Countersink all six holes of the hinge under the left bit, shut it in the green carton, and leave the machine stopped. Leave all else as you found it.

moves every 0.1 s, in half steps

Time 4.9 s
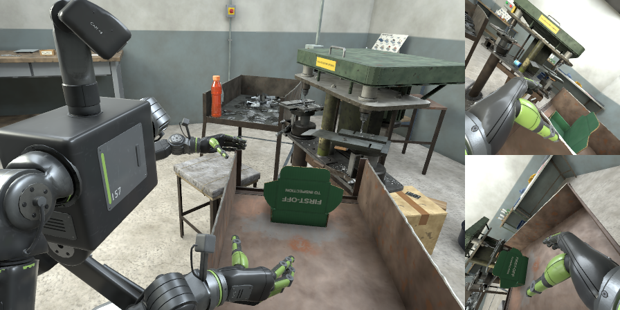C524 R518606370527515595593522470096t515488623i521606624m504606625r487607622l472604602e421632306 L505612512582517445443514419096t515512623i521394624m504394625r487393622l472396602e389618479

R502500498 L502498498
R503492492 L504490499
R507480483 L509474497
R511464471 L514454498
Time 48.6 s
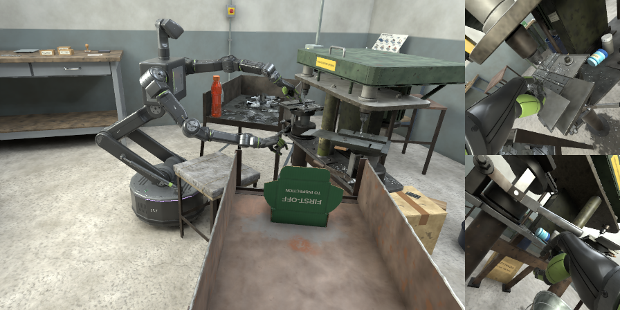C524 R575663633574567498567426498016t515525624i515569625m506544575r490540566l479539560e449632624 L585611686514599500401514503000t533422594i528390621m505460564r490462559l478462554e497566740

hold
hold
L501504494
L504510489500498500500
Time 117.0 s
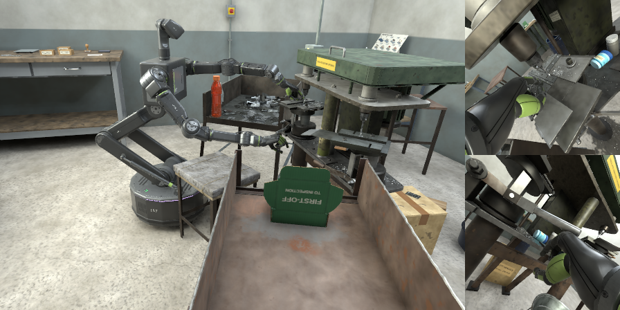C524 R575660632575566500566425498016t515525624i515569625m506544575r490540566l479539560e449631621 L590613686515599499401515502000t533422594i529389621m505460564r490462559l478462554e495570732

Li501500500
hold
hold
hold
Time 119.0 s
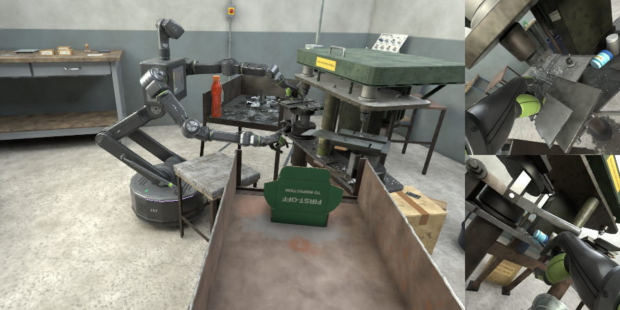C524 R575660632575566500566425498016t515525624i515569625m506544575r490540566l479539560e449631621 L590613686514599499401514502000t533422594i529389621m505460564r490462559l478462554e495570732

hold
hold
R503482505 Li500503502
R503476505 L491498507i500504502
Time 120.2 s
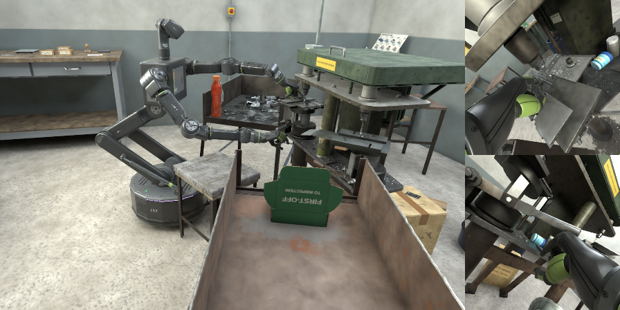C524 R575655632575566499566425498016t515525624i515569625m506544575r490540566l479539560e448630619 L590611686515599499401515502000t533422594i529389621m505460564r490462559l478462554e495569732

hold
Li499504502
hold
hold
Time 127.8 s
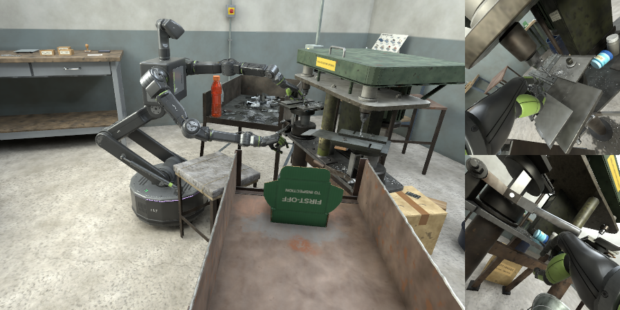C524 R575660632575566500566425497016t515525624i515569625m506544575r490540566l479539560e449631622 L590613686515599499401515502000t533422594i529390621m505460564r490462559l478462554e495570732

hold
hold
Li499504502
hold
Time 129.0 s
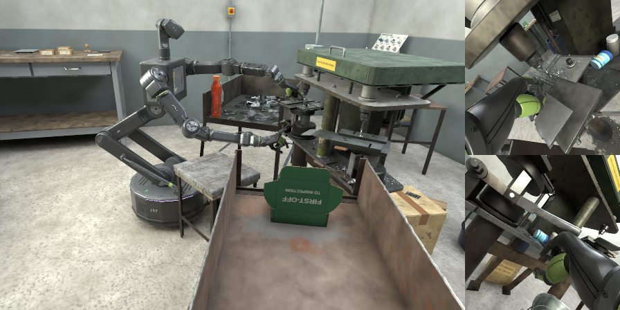C524 R575660632575566500566425498016t515525624i515569625m506544575r490540566l479539560e449631622 L590613686515599499401515502000t533422594i529390621m505460564r490462559l478462554e495570732

hold
hold
hold
hold
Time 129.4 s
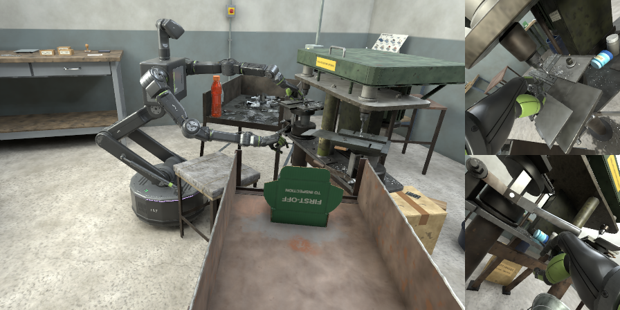C524 R575660632575566500566425497016t515525624i515569625m506544575r490540566l479539560e449631622 L590613686515599499401515502000t533422594i529390621m505460564r490462559l478462554e495570732

hold
hold
hold
hold
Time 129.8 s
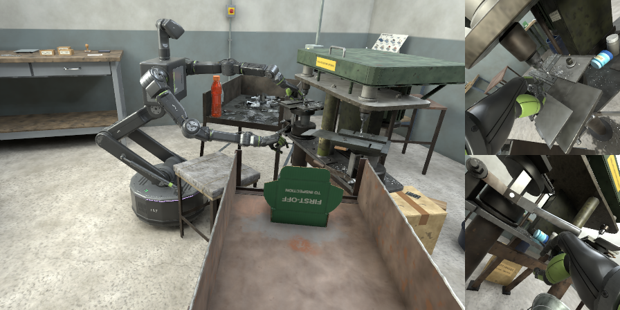C524 R575660632575566500566425497016t515525624i515569625m506544575r490540566l479539560e449631622 L590613686515599499401515502000t533422594i529390621m505460564r490462559l478462554e495570732

hold
hold
hold
hold
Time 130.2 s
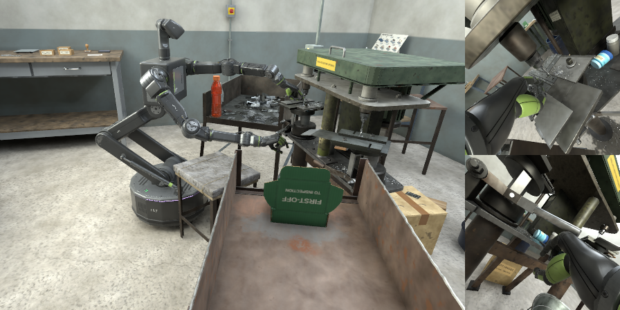C524 R575660632575566500566425497016t515525624i515569625m506544575r490540566l479539560e449631622 L590613686515599499401515502000t533422594i529390621m505460564r490462559l478462554e495570732

hold
hold
hold
R503482505 L489500506
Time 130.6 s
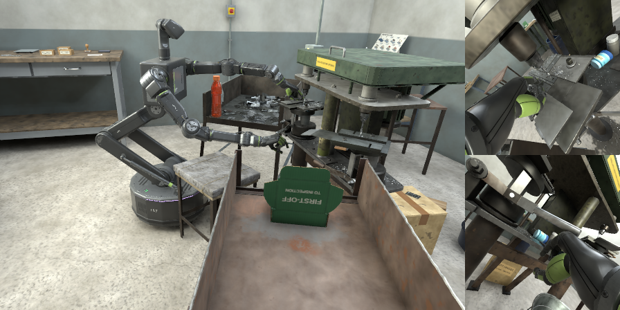C524 R575660632575566500566425498016t515525624i515569625m506544575r490540566l479539560e449631622 L590613686515599499401515502000t533422594i529390621m505460564r490462559l478462554e495570732

R503476505 L489498506
R503472505 L491496507i499504502
R503474505
R503474505 L491498505
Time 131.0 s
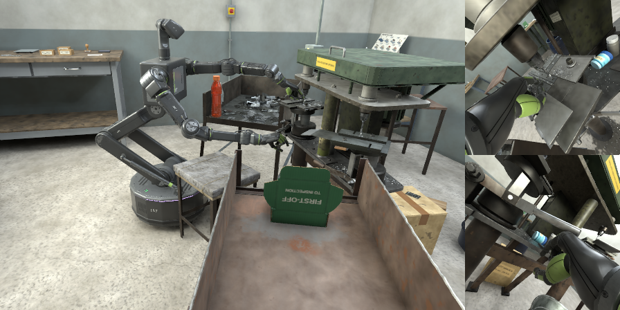C524 R575657632575566499566425498016t515525624i515569625m506544575r490540566l479539560e448631621 L590612686515599499401515502000t533422594i529390622m505460564r490462559l478462554e495569732

R503472505 L491498507
R503472505 L489498506
R503470505 L489498506
R503470505 L491498507i500503501
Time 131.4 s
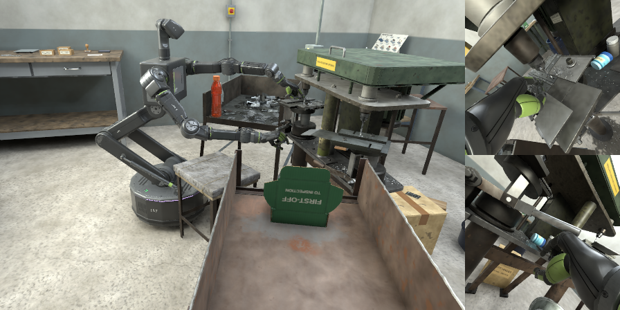C524 R575655632575566499566425498016t515525624i515569625m506544575r490540566l479539560e448630619 L590610686515599499401515502000t533422594i529390622m505460564r490462559l478462554e495569732

R503472505 L491498507
R503474505
R504476503
hold
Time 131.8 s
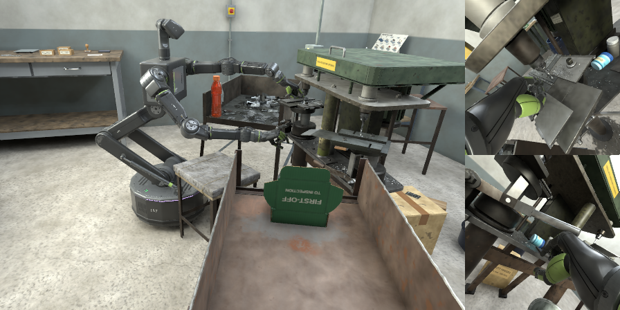C524 R575653632575566499566425498016t515525624i515569625m506544575r490540566l479539560e448629617 L590610686515599499401515502000t533422594i529390622m505460564r490462559l478462554e495569732

R503478505
R503484505 L489504506
R503492505 L489506504
R503504505 L491510505i499504501
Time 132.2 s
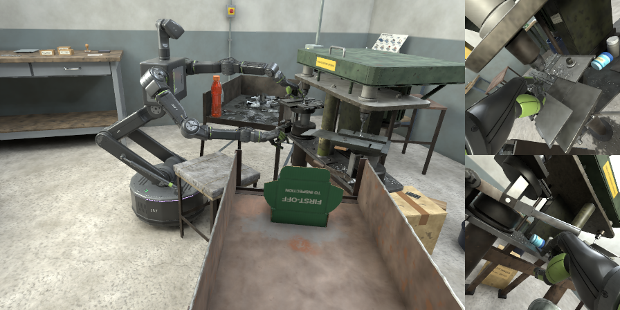C524 R575654632576565498565424498016t515525624i515569625m506544575r490540566l479539560e448630618 L590610686515599499401515502000t533422594i529390621m505460564r490462559l478462554e495569732

R501516504 L491514505
R501520504 L491514505i499504501
R501520504e511496516 L491514507
R501512504e513488506
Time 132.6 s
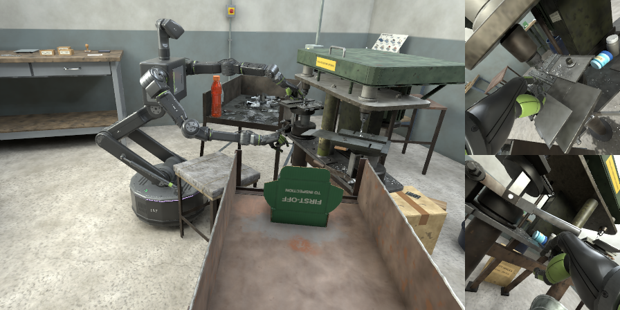C524 R575659632575566499566425498016t515525624i515569625m506544575r490540566l479539560e448631622 L590612686515599499401515502000t533422594i528390621m505460564r490462559l478462554e495570732

R501504504e514486500
Re512490502 L491504507
hold
hold
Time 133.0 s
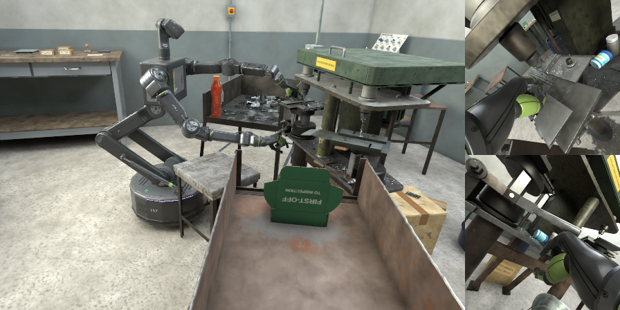C524 R575660632575566500566425497016t515525624i515569625m506544575r490540566l479539560e449631622 L590613686515599499401515502000t533422594i528390621m505460564r490462559l478462554e495570732

R503490505 Li500505502
hold
hold
hold
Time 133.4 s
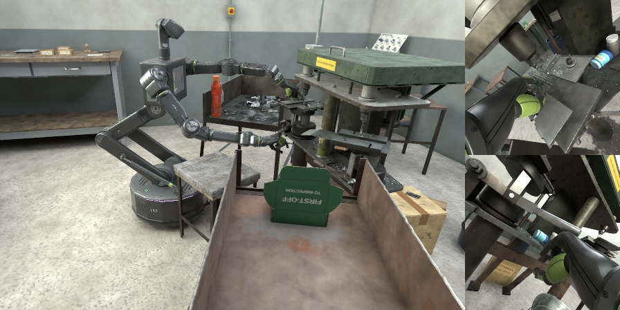C524 R575660632575566500566425497016t515525624i515569625m506544575r490540566l479539560e449631622 L590613686515599499401515502000t533422594i529390621m505460564r490462559l478462554e495570732

hold
hold
Li500505502
hold
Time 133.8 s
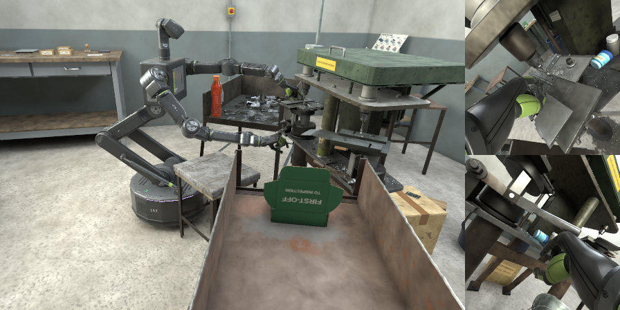C524 R575660632575566500566425497016t515525624i515569625m506544575r490540566l479539560e449631622 L590613686515599499401515502000t533422594i529390621m505460564r490462559l478462554e495570732

hold
hold
hold
hold
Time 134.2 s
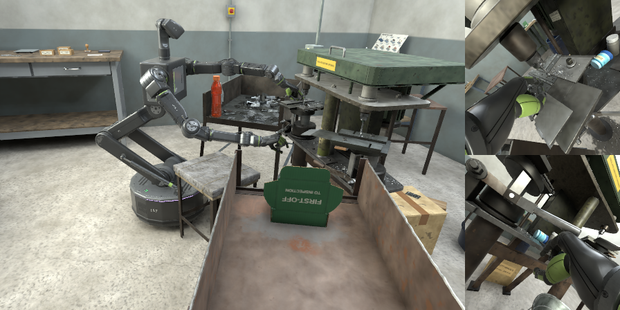C524 R575660632575566500566425497016t515525624i515569625m506544575r490540566l479539560e449631622 L590613686515599499401515502000t533422594i529390621m505460564r490462559l478462554e495570732

hold
hold
hold
hold
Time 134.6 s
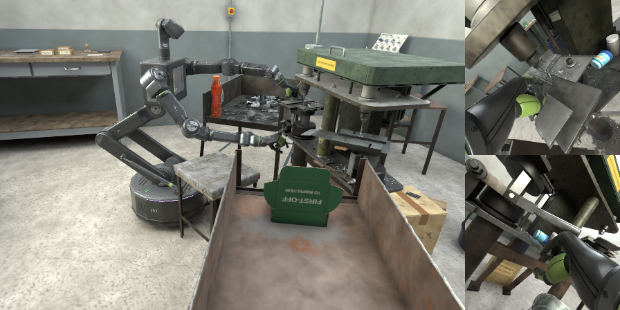C524 R575660632575566500566425497016t515525624i515569625m506544575r490540566l479539560e449631622 L590613686515599499401515502000t533422594i529390621m505460564r490462559l478462554e495570732

hold
hold
hold
hold
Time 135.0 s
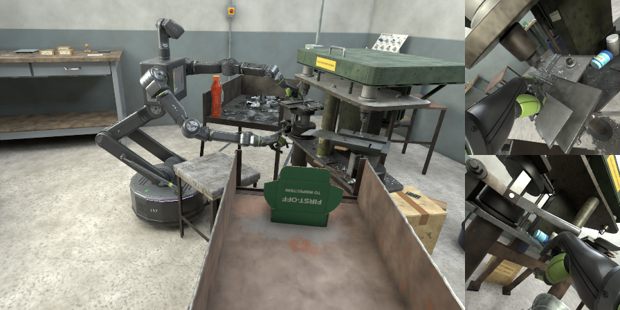C524 R575660632575566500566425497016t515525624i515569625m506544575r490540566l479539560e449631622 L590613686515599499401515502000t533422594i529390621m505460564r490462559l478462554e495570732

hold
hold
hold
hold
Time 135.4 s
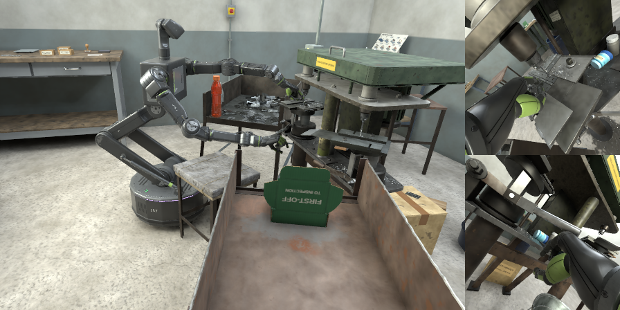C524 R575660632575566500566425497016t515525624i515569625m506544575r490540566l479539560e449631622 L590613686515599499401515502000t533422594i529390621m505460564r490462559l478462554e495570732

Li500504501
hold
hold
hold
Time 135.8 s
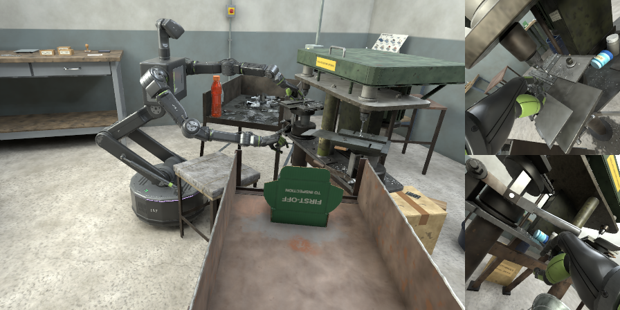C524 R575660632575566500566425497016t515525624i515569625m506544575r490540566l479539560e449631622 L590613686515599499401515502000t533422594i529390621m505460564r490462559l478462554e495570732

Li499504502
hold
hold
hold
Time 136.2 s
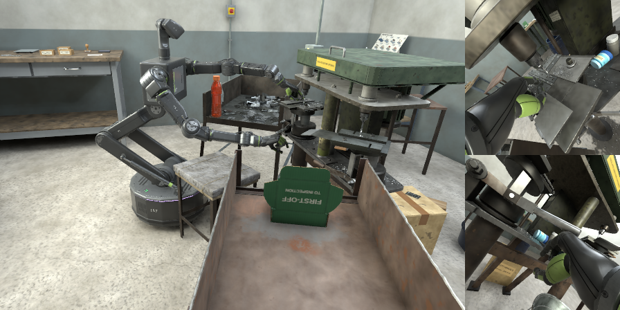C524 R575660632575566500566425497016t515525624i515569625m506544575r490540566l479539560e449631622 L590613686515599499401515502000t533422594i529390621m505460564r490462559l478462554e495570732

hold
hold
hold
hold
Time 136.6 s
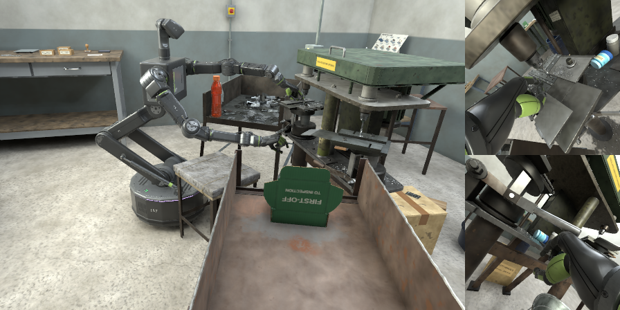C524 R575660632575566500566425497016t515525624i515569625m506544575r490540566l479539560e449631622 L590613686515599499401515502000t533422594i529390621m505460564r490462559l478462554e495570732

hold
hold
hold
hold
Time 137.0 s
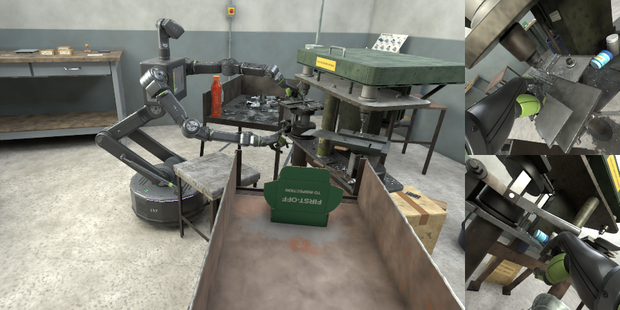C524 R575660632575566500566425497016t515525624i515569625m506544575r490540566l479539560e449631622 L590613686515599499401515502000t533422594i529390621m505460564r490462559l478462554e495570732

L480504501i500505501
L467504492
L461504489
L459504489
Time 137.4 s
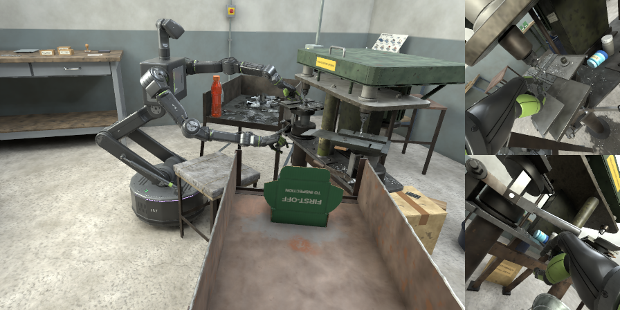C524 R575660632575566500566425497016t515525624i515569625m506544575r490540566l479539560e449631622 L586613684515599500401515501000t533422594i528389621m505460564r490462559l478462554e497568738

L460504487i500506502e500490510
L460504487i500507503
L464504488
L469504491
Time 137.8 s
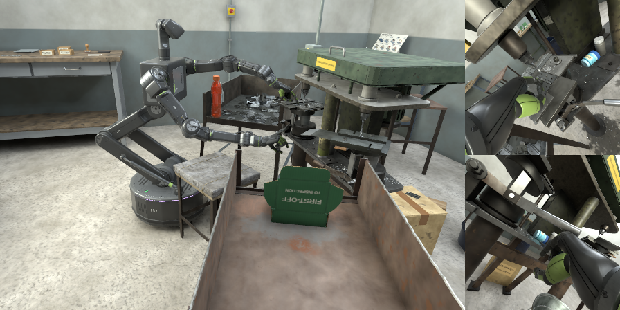C524 R575660632575566500566425497016t515525624i515569625m506544575r490540566l479539560e449631622 L579613680516599500401516501000t533422594i529388621m505460564r490462559l478462554e497565742

hold
L488504500i500509503
hold
L493504503
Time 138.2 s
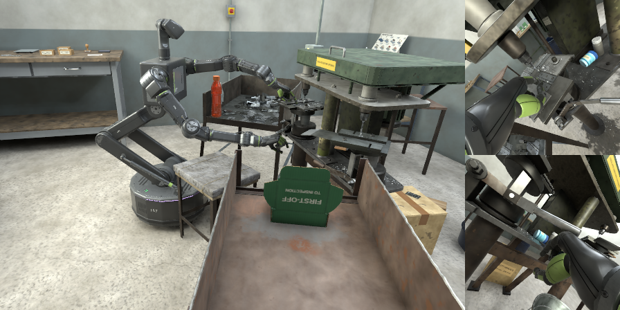C524 R575660632575566500566425497016t515525624i515569625m506544575r490540566l479539560e449631622 L578613680516599500401516501000t533422594i529389621m505460564r490462559l478462554e497565742

L495504503i500509503
hold
hold
hold
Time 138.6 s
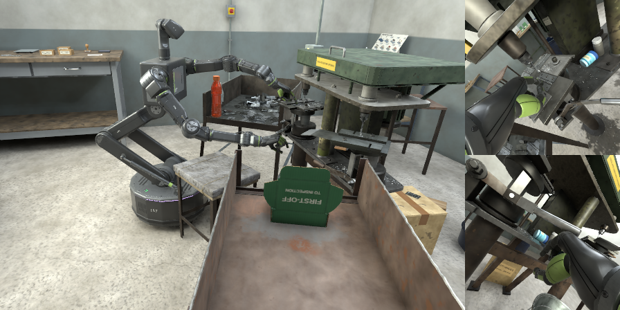C524 R575660632575566500566425497016t515525624i515569625m506544575r490540566l479539560e449631622 L578612680516599500401516501000t533422594i529390621m505460564r490462559l478462554e497565742

hold
hold
hold
hold
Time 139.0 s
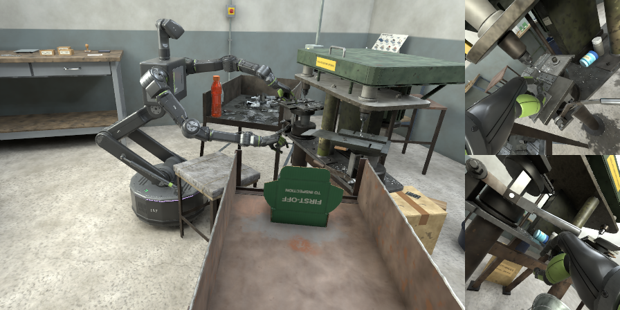C524 R575660632575566500566425497016t515525624i515569625m506544575r490540566l479539560e449631622 L578612680516599500401516501000t533422594i529390621m505460564r490462559l478462554e497565742

hold
hold
hold
hold
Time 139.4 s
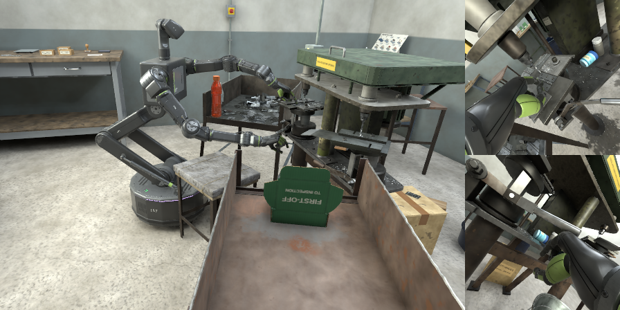C524 R575660632575566500566425497016t515525624i515569625m506544575r490540566l479539560e449631622 L578612680516599500401516501000t533422594i529390621m505460564r490462559l478462554e497565742

hold
hold
hold
hold
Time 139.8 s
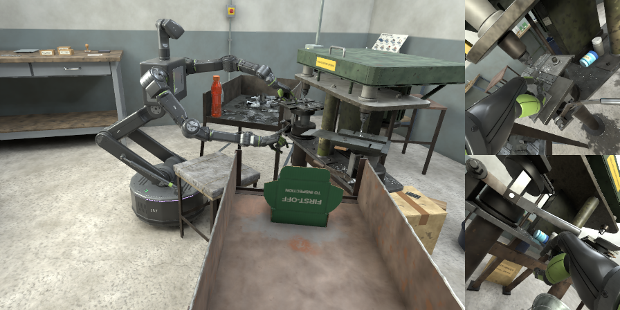C524 R575660632575566500566425497016t515525624i515569625m506544575r490540566l479539560e449631622 L578612680516599500401516501000t533422594i529390621m505460564r490462559l478462554e497565742

hold
hold
hold
hold
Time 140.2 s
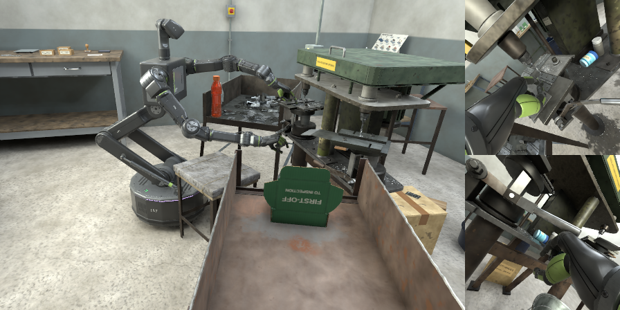C524 R575660632575566500566425497016t515525624i515569625m506544575r490540566l479539560e449631622 L578612680516599500401516501000t533422594i529390621m505460564r490462559l478462554e497565742

hold
hold
hold
Li499507503
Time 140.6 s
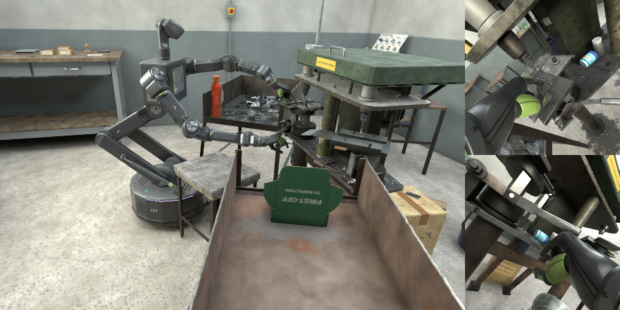C524 R575660632575566500566425497016t515525624i515569625m506544575r490540566l479539560e449631622 L578612680516599500401516501000t533422594i529390621m505460564r490462559l478462554e497565742

hold
hold
Li500506502
hold
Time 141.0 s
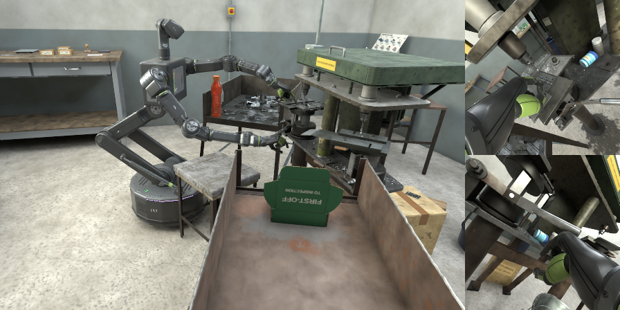C524 R575660632575566500566425497016t515525624i515569625m506544575r490540566l479539560e449631622 L578612680516599499401516501000t533422594i529390622m505460564r490462559l478462554e497565742

hold
hold
Li500505501
hold
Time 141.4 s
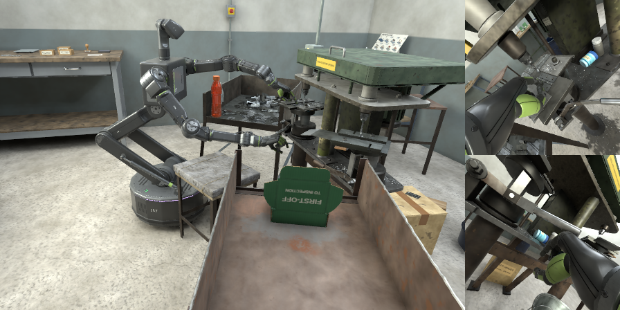C524 R575660632575566500566425497016t515525624i515569625m506544575r490540566l479539560e449631622 L578612680516599500401516501000t533422594i529390621m505460564r490462559l478462554e497565742

Li500506501
hold
hold
Li499507503
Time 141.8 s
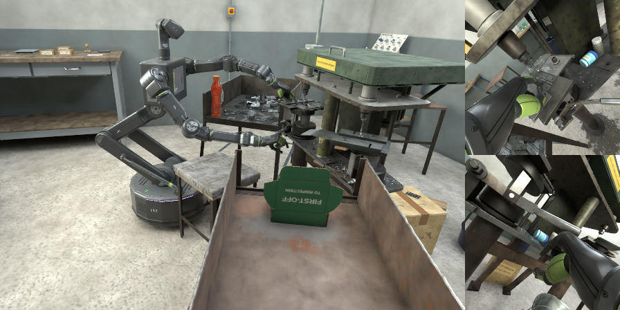C524 R575660632575566500566425497016t515525624i515569625m506544575r490540566l479539560e449631622 L578612680515599500401515501000t533422594i529390621m505460564r490462559l478462554e497565742

Li499506503
Li499507503
Li499506502
hold
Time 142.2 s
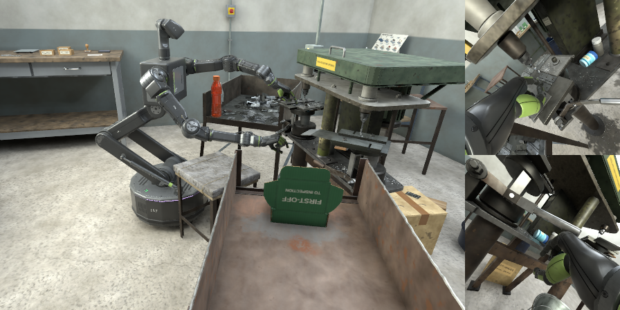C524 R575660632575566500566425497016t515525624i515569625m506544575r490540566l479539560e449631622 L578612680516599499401516502000t533422594i529390621m505460564r490462559l478462554e497565742

L493500505
L493494507i500506502
L493488507
L495484505
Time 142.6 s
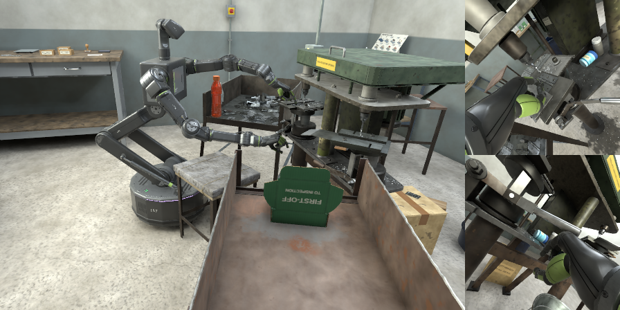C524 R575660632575566500566425497016t515525624i515569625m506544575r490540566l479539560e449631622 L578611680514599500401514502000t533422594i529394623m505460564r490462559l478462554e497564742

L505484509i500503501
L516488515i500498499
L521494518i500495498
L522500516i500495498
